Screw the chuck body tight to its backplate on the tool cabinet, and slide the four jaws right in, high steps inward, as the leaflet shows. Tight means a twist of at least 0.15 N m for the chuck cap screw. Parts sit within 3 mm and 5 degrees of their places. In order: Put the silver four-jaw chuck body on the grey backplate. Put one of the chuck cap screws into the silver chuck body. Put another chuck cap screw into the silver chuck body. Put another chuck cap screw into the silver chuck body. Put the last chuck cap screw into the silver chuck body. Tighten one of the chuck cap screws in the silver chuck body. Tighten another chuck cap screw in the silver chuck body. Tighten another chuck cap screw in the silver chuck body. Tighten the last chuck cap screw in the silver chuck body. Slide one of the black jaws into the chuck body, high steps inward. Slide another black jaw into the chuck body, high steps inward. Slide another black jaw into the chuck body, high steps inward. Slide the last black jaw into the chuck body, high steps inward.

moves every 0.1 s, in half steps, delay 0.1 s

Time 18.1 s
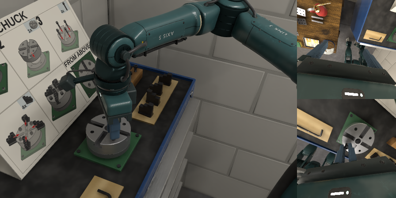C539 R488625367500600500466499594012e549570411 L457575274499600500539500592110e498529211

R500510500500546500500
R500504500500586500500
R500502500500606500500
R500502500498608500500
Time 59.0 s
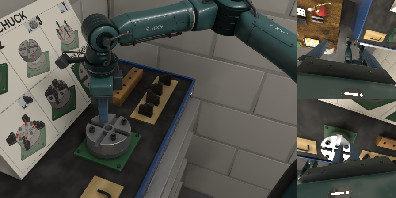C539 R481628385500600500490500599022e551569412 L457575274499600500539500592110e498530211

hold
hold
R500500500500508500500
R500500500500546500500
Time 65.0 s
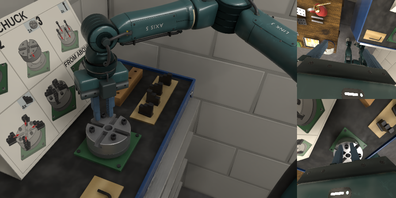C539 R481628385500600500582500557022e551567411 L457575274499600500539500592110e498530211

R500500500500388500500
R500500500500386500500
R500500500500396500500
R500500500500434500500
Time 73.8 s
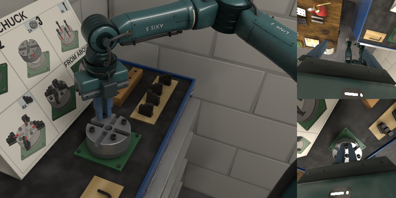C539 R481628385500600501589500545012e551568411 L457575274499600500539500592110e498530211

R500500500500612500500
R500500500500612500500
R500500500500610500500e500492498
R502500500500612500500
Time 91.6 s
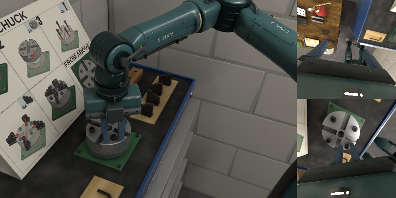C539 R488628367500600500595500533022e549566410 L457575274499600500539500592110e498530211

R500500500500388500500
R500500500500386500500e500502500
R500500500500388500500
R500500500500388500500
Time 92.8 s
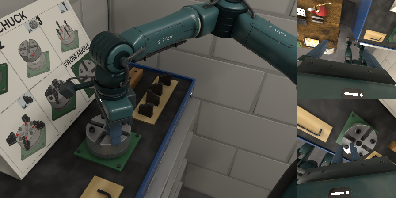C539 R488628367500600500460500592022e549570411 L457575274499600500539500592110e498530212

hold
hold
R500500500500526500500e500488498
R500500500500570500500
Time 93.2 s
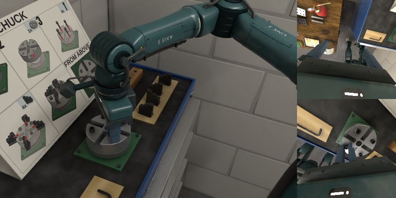C539 R488628367500600500462500592012e549570411 L457575274499600500539500592110e498530212

R500500500500600500500
R500500500500610500500
R500500500500612500500
R500500500500612500500
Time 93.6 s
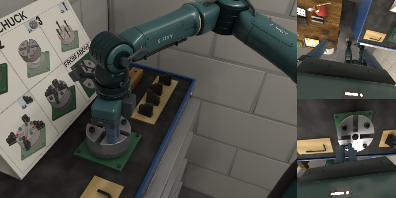C539 R488628367500600500533500595012e549568410 L457575274499600500539500592110e498530211

R500500500500612500500
R500500500500612500500e500488498
R500500498500612500500
R500500498500612500500
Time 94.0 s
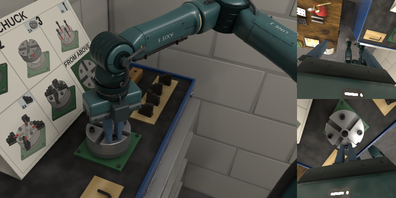C539 R488628367500600500592500540012e549567410 L457575274499600500539500592110e498530211

R500500498500612500500
R500500498500612500500
R500500498500612500500e502486498
R500500498500612500500
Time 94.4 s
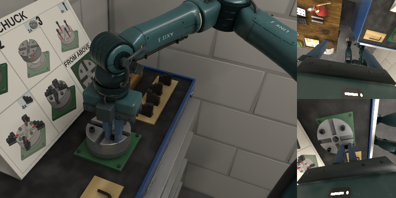C539 R488628367500600501591500459012e549566410 L457575274499600500539500592110e498529211

R500500498500612500500
R500500498500612500500
R500500498500612500500
R500500498500612500500e502486498
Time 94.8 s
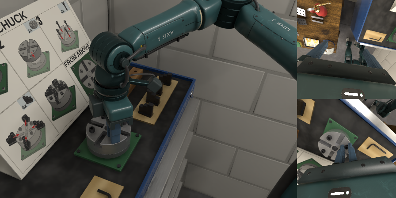C539 R488628367500600501531501405012e549563409 L457575274499600500539500592110e498530211

R500500498500612500500
R500500498500612500500
R500500498500612502500
R500500498500612502500
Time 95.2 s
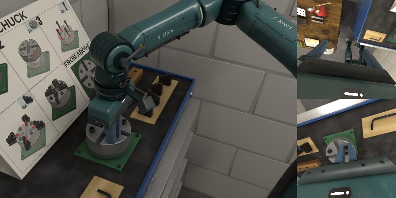C539 R488628367501600501451501413012e549561409 L457575274499600500539500592110e498529211

R500500498500612500500e499484494
R500500498498610500500
R500500498500612500500
R500500500500612500500
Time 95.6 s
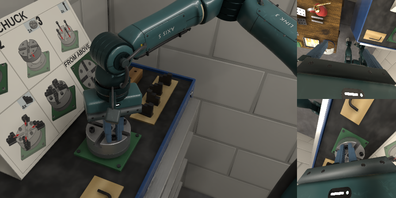C539 R488628367500600501403500477012e549558408 L457575274499600500539500592110e498530211

R500500498500612500500
R500500498498612500500e501482494
R500500498498588500514
R500500498500544500510
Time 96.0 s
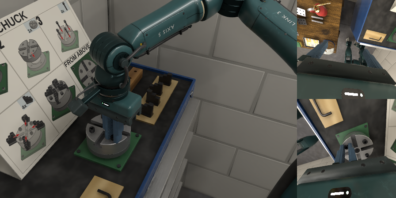C539 R488628367500600500416500555012e549555407 L457575274499600500539500592110e498530211

hold
R500500502
R500500502500474500500
R500500502500430500500
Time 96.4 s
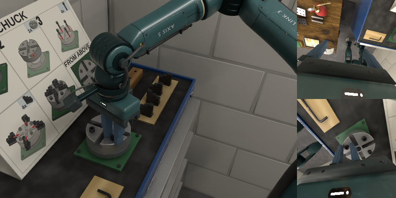C539 R488628367500600501422500562022e549554406 L457575274499600500539500592110e498530211

R500500500500400500500
R500500500500390500500
R500500500500388500500
R500500500500388500500e500510504
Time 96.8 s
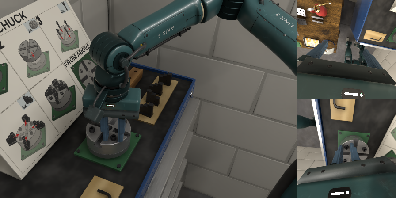C539 R488628367500600501400500495022e549557407 L457575274499600500539500592110e498530211

R500500500500388500500
R500500500500388500500
R500500500500388500500
R500500500500388500500
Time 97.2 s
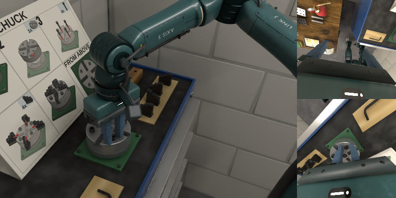C539 R488628366500600500436500423022e549560408 L457575274499600500539500592110e498530211

R500500500500388500500e500506502
R500500500500388500500
R500500500500388500500
R500500502500388500500
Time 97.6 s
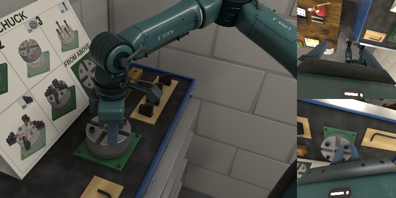C539 R488628366500600501514500401022e549562409 L457575274499600500539500592110e498530211

R500500502500388500500
R500500500500388500500e500506502
R500500500500388500500
R500500500500388500500
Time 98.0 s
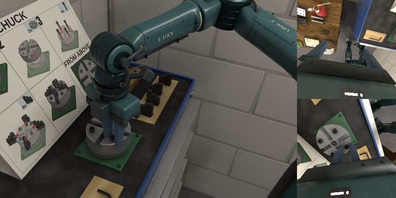C539 R488628367500600501583500444022e549565410 L457575274499600500539500592110e498529211

R500500500500390500500
R500500500500388500500e500502500
R500500500500388500500
R500500498500388500500
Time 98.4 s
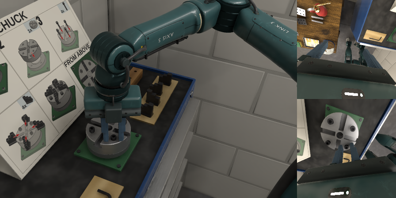C539 R488628367500600501597500523022e549566410 L457575274499600500539500592110e498530211

R500500500500388500500
R500500500500390500500
R500500500500388500500e500500500
R500500500500388500500
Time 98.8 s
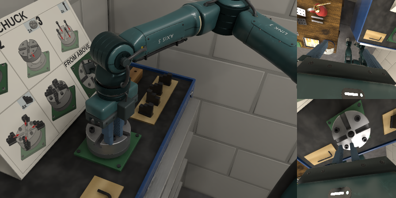C539 R488628367500600500549500587022e549568410 L457575274499600500539500592110e498530211

R500500500502388500500
R500500500502388500500
R500500500500412500500
R500500500500458500500
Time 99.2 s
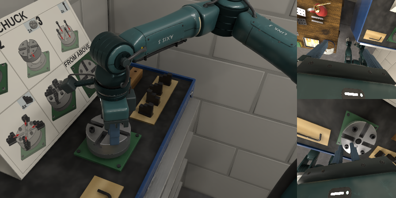C539 R488628366500600501469499595022e549569410 L457575274499600500539500592110e498529211

R500500500500490500500
hold
hold
R500500500500500500478
hold
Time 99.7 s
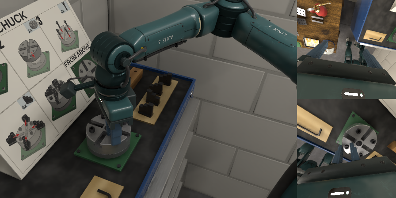C539 R488628366500600500460500592022e549570411 L457575274499600500539500592110e498530211

hold
hold
hold
hold
R500500500500526500500
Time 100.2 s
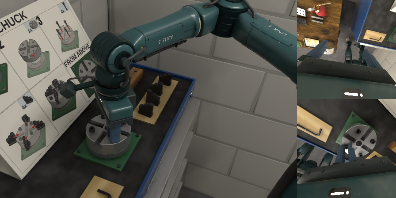C539 R488628367500600500460500592011e549570411 L457575274499600500539500592110e498530211

R500500500500570498500
R500500500500600498500e500490498
R500500500500610500500
R500500500500610500500
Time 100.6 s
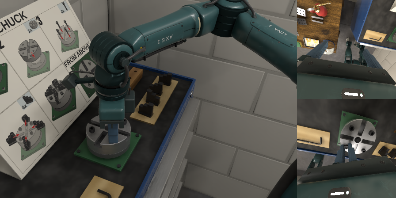C539 R488628367501600500502500600011e549569410 L457575274499600500539500592110e498530211

R500500500500612500500
R500500498500612500500
R500500498500614500500e500488498
R500500500500612500500
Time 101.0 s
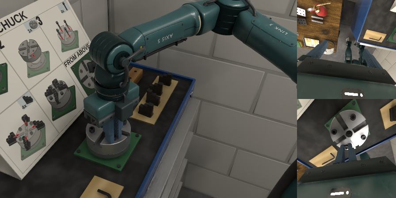C539 R488628367501600500575499566011e549568410 L457575274499600500539500592110e498530211

R500500500500612500500
R500500500500612500500
R500500498500610500500
R500500498500612500500e500486496
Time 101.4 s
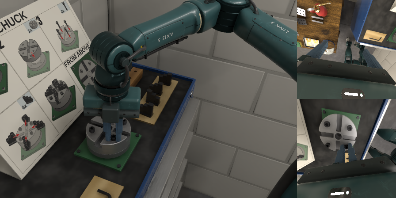C539 R488628367500600500599500489011e549566410 L457575274499600500539500592110e498529211

R500500498500612500500
R500500498500612500500
R500500500500612500500
R500500500500612500500
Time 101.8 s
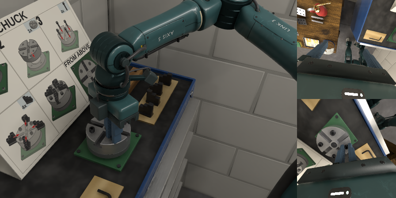C539 R488628367500600500559500419011e549564410 L457575274499600500539500592110e498530211

R500500498500614500500e500486496
R500500498500612500500
R500500498500610500500
R500500498500612500500
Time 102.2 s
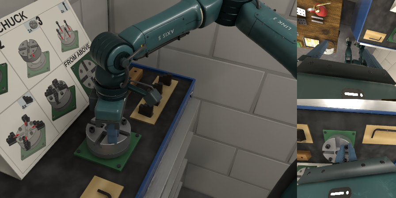C539 R488628367500600500480500402011e549562409 L457575274499600500539500592110e498530211

R500500498500612500500
R500500498500612500500e499484494
R500500498500612500500
R500500498500612500500
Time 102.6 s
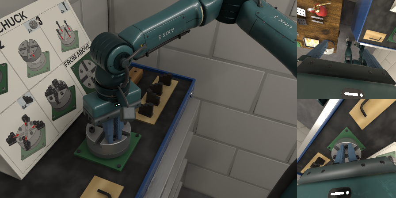C539 R488628367500600501415500448011e549559408 L457575274499600500539500592110e498530211

R500500498500612500500
R500500498500612500500e499482494
R500500498500612500500
R500500498500586500514
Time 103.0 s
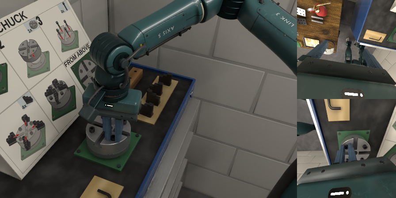C539 R488628367500600501404500528011e549556407 L457575274499600500539500592110e498529211

R500500498498542500511
hold
hold
R500500502500476500500
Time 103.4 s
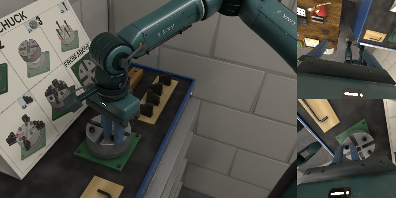C539 R488628366500600500422500563022e549555407 L457575274499600500539500592110e498529211

R500500500500432500500
R500500500500398500500
R500500502500388500500
R500500502500388500500e500508502
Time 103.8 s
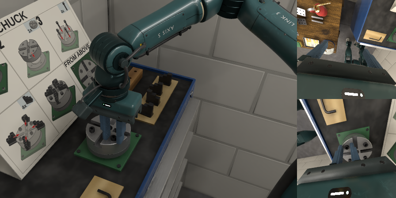C539 R488628366500600500403500525022e549557407 L457575274499600500539500592110e498529211

R500500500500388500500
R500498498500388502500
R500500500500390502500
R500500500500388500500
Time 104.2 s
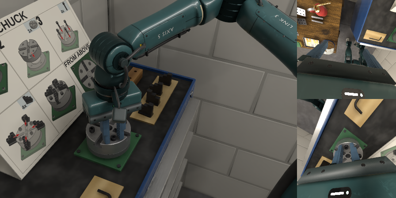C539 R488628366500600500416500445022e549559408 L457575274499600500539500592110e498530211

R500500500500388500500
R500500500500388500500e500506502
R500500500500388500500
R498498500500388500500
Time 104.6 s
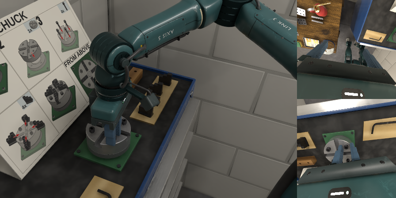C539 R488628367500600500484500401022e549562409 L457575274499600500539500592110e498530211

R500500502500388500500
R500502502500388500500
R500500500500388500500e500506502
R500500500500388500500
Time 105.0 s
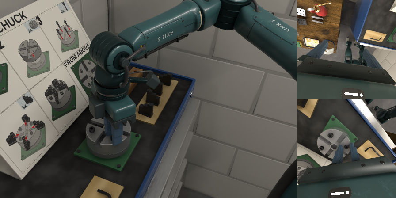C539 R488628367500600500562500422022e549565410 L457575274499600500539500592110e498530211

R500500500500388500500
R500500500500388500500
R500500500500390500500e500502500
R500500500500388500500
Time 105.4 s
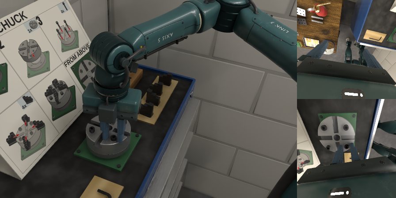C539 R488628367500600501600500493022e549567410 L457575274499600500539500592110e498529211

R500500498500386500500
R500500500500388500500
R500500500500390498500
R500500500500388498500e500500500
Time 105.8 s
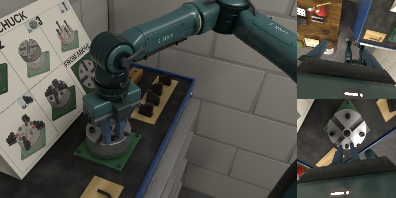C539 R488628367500600500573500569022e549568410 L457575274499600500539500592110e498530211

R500500500500388500500
R500498500500388500500
R500498500500388500500
R500500500500412500500
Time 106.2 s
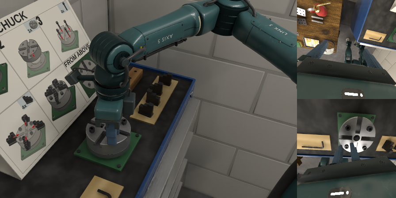C539 R488628367501600500499500600022e549569410 L457575274499600500539500592110e498530211

R500502500500456500500
hold
R500500500
hold
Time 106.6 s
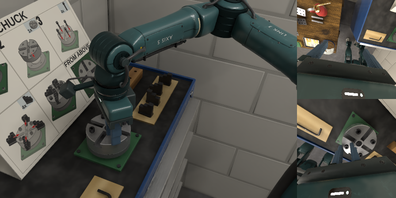C539 R488628367500600500459500591022e549570410 L457575274499600500539500592110e498530211

R500500500500500500478
hold
hold
hold
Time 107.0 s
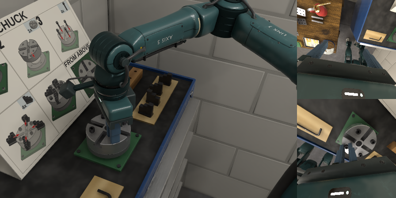C539 R488628367500600500459500591013e549570410 L457575274499600500539500592110e498530211

hold
hold
R500500500500526500500
R502500500500570500500
R502500500500602500500e502488500
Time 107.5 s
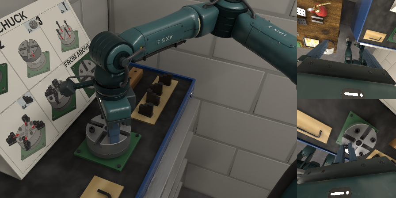C539 R488628367500600500473500596012e549570410 L457575274499600500539500592110e498530211

R502500500500610500500
R502500500500614500500
R502500500500614500500
R502500500500612500500
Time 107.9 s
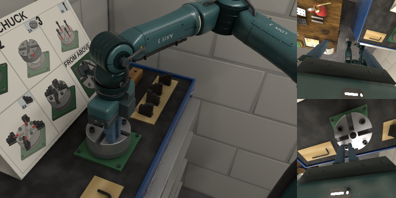C539 R488628367500600500552500585012e549568410 L457575274499600500539500592110e498529211

R502500498500612500500e500490498
R500500498500614500500
R500500498500612500500
R500500498500612500500
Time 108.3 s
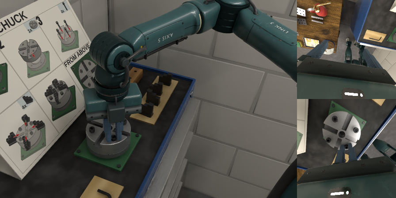C539 R488628367500600501598500518012e549567410 L457575274499600500539500592110e498529211

R500500498500612500500e502486498
R500500498500612500500
R500500498500612500500
R500500498500614500500
